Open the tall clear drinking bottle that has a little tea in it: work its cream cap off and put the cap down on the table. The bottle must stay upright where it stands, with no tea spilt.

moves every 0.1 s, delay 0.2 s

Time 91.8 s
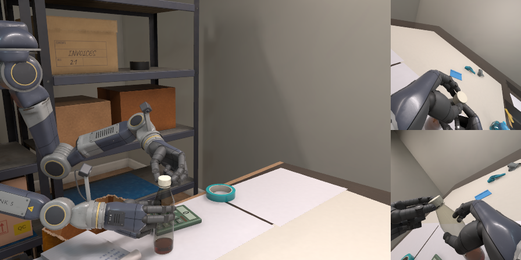C513 R483594436569526567572487431040t526526623i524582625m507579626r490542556l478541551e353569416 L485574438486541410401492511023t512470623i523431626m506433625r490457556l478458551e396584500

L502500499499515496500t502509500i500492500m499492500r500501502l500501501
L503501499499517497500t504515501i500491500m500488500r500504504l501503503
L502501499499518498500t505516502i500495500m501493500r500501505l500501504
L502500499499518498500t502507502r500501503l501501503
L502500499500517499500t501500501r500499504l501500505
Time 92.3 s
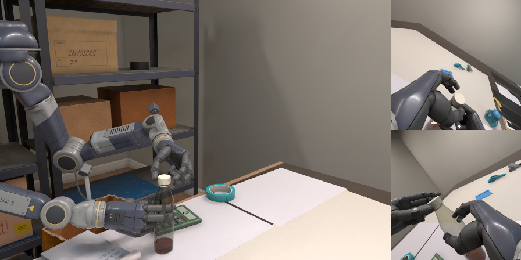C513 R483594437569526567572486432040t525525623i524581625m507579625r490542556l478541551e353569417 L486574438468539414406499535046t514482623i523421626m505422626r490460559l478460553e404580504

L502500499500515500500t500497500r500499504
L501499499500512500500r500499503l500500504
L500499499500508500500r500500502l500500502
L500500499500504500500r500501501
Lr500501501
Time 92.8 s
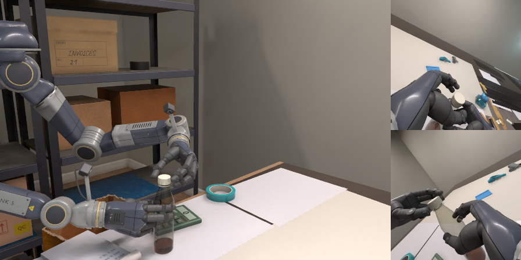C513 R483594437569526567572486432040t525525623i524581625m507579625r490542556l478541551e353569417 L486573438446539426419500559049t515485624i523421626m506421626r490458564l478461559e418572507

hold
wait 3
L499501501
hold
hold
hold
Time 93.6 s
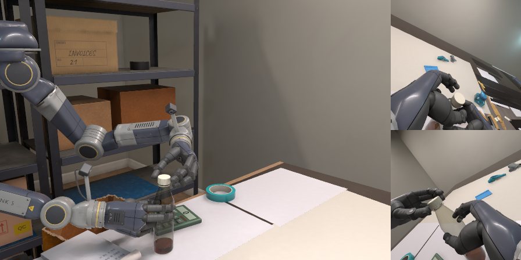C513 R483594437569526567572486432040t525525623i524581625m507579625r490542556l478541551e353569417 L486574438444539427421500561049t515485624i523421626m506421626r490459566l478461560e420571507

L499500498502500499500t500495500i500503500m500503500
L499499498503500498500t501482498i500509499m500509498r500500498l501500498
L499499499502500498500t500494500i500507500m500507500r500500501l501500500
Lt500494500i500508500m500508500
Lt501481494i499510497m500509497r500500499l500500499
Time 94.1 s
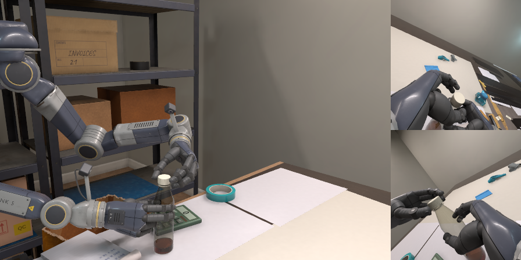C513 R483594437569526567572486432040t525525623i524581625m507579625r490542556l478541551e353569417 L486574438445542428421500561038t516478624i523425626m506425625r490459565l479461559e420571507

Lt505457480i498523492m499521491r500500497l500500497
Lt508446465i497530487m499527486
Lt508448466m499527486r500500497l501500497
Li498531487m500528486r500500497
Rt498547474r500501500l500501500 Lt509448465l501499498
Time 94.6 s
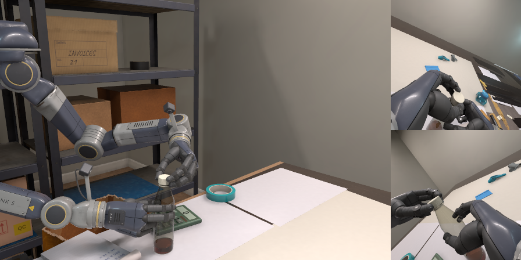C513 R483594437569526567572486432040t525525623i524581625m507579625r490542556l478541551e353569417 L485574438445543428421500561023t515470623i522433624m505432624r490460563l479461557e420571508

Lr500500497l500500498
hold
Lr500499497l500500498
L499499499500500500500
L499499500500499500500
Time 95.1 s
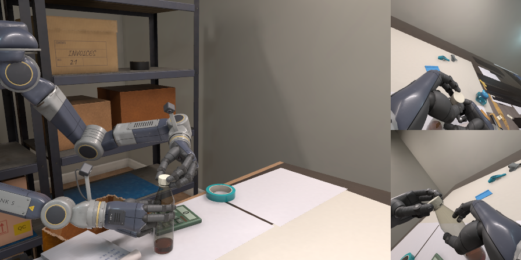C513 R483594437569526567572486432040t526525623i524581625m507579625r490543556l478542551e353569417 L485574438445543428421501561022t516470623i523432625m502434624r490460559l479460553e420571508

L499499500500495501500t507449465i496532485r499499499l500499499
L499499501501491501500
L498499501501489501500
L498499501501488501500t507449466r500499499l500499499e482509501
L499500501501488502500i492530486m503528484
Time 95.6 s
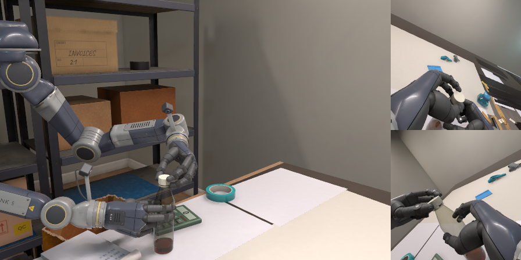C513 R483594437569526567572486432040t526525623i524581625m507579625r490543556l478542551e353569417 L485574438449543425417499556021t516469623i526433625m502435624r490458557l479459552e417573508

L499501501501488502500i493524489m503531482r500499499
L499501501501488501500
L500502500501488501500t510454469i494526487m503534479
L501505500501492502500
hold
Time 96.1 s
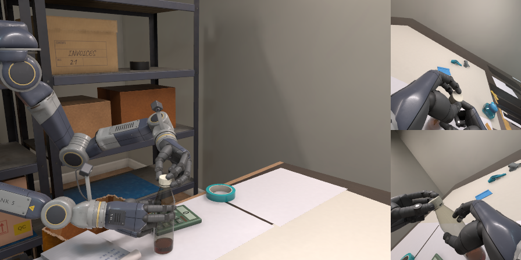C513 R483594437569526567572486432040t526526623i524582625m507579625r490543556l478542551e354568417 L485573438465542416407497537018t510466621i522437624m503428627r490457556l478458551e407578506

hold
Lt512453468
L499500500500500500500
hold
hold
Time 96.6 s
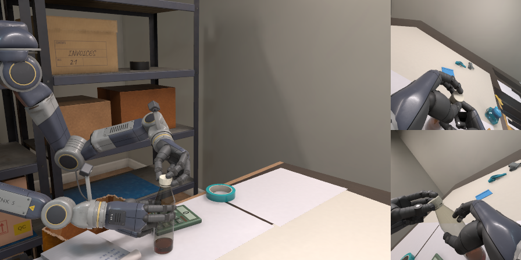C513 R483594437569526567572487432040t526526623i524582625m507579625r490543556l478542551e354568417 L485573438470542415405495531017t512466622i528439624m506429627r490457556l478458551e405580505

Lt513453468i491525487m498536478
L499500500500500500500
hold
hold
Lt515453468i493527486
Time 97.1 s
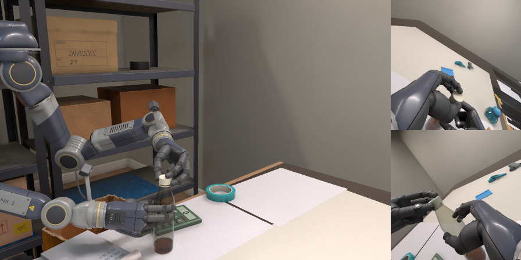C513 R483594437569526568572486432040t526526623i524581625m507579625r490543556l478542551e354568417 L484573438469542415405495532018t511466622i527438624m506429627r490457556l478458551e405580505

Lt515454469i493526486m498535480
L501501499t508475490i496513495m499519492
L501502499500498500500t499500500i501500500m500501500
L501502499t499501500i500498500m500499500
L501502499500498499500i500499500
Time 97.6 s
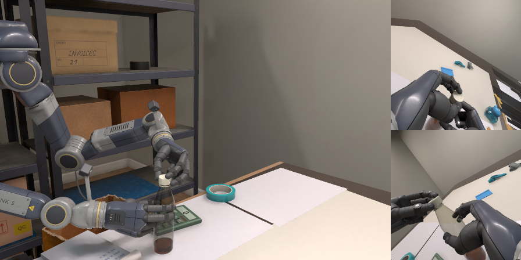C513 R483594437569526567572486432040t526526623i524582625m507579625r490543556l478542551e354568417 L485573438469542415406495533018t512466622i526438624m506428627r490457556l478458551e405580505

L501502499499501499500t500500499i500498500m500499499
L502503499497506501500t500502499i500495500m500497499
L503504499495511503500t502514501i500484501m500490499r500501502l500501501
L503505499493514504500t503518502i500480501m500492499r500502506l501502505
L503505499492515504500t503513502i496480500m500498499r500501505l500501504
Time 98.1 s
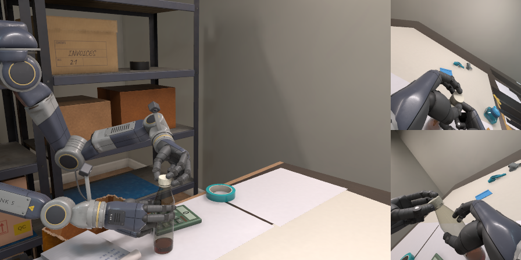C513 R483594437569526567572486432040t526526623i524581625m507579625r490543556l478542551e354568417 L485573438467540415406497535024t511470622i527438624m506426626r490457556l478458551e406579505

L502502499491516504500t502504501i497495500m500502500r500501503l501501506
L502501499491516504500t501499501i498503501r500502503
L502502499491516504500i500505501m500501500r500502503l501501504
L502502499493514503500m500501500r500500502l500500502
L502501498494512503500r500500502
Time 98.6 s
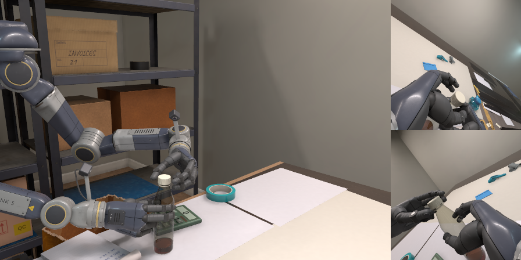C513 R483594437569526567572486432040t526525623i524581625m507579625r490543556l478542551e353569417 L486575438441524423420497560051t515486624i524419625m506421625r490460562l479461558e420572505

L501500499496508502500
Lr500500502
Lr500499501
hold
Lt500499500i500501500m500501500
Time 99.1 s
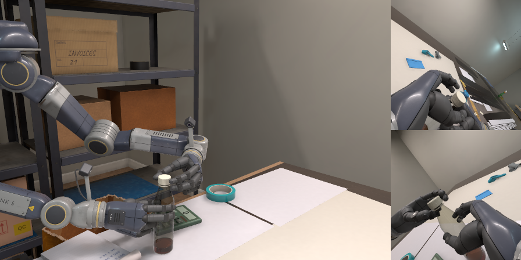C513 R483594437569526567572486432040t526525623i524581625m507579625r490543556l478542551e353569417 L486575438427514433433501574049t515485625i524421626m506422625r490461565l479461560e430565501

Lt500494499i500503499m500503499
Lt501481497i499510499m500509498r500500498l500500498
L500500500t500493500i500508500m500508500r499500500l501500500
Li500503500m500502500r500500501
Lt502482495i499508498m500507498r500500499l500500499
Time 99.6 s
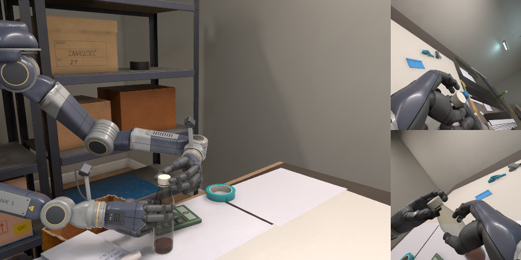C513 R483594437569526567572486432040t526525623i524581625m507579625r490543556l478542551e353569417 L486575438427514433433500574037t515477624i524426625m506426624r490460565l478461559e430565502

Lt505456479i497522493m499521491r500500497l500500497
Lt508446465i497530488m499528487
Lt508449466i497531487m499523488r500500497l501499497
Lt508448465i494533486m500525487r500500497
L500499499m498525488l501499498
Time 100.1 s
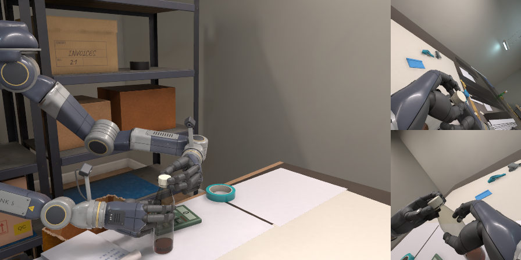C513 R483594437569526567571486431040t526525623i524581625m507579625r490543556l478542551e353569417 L486575438427514433433500574022t516470623i525431625m505435623r490460563l479461557e430565502

Lr500499497l500500498
Ll500500498
hold
Lt507447464m497523487r500499498l500499498
hold
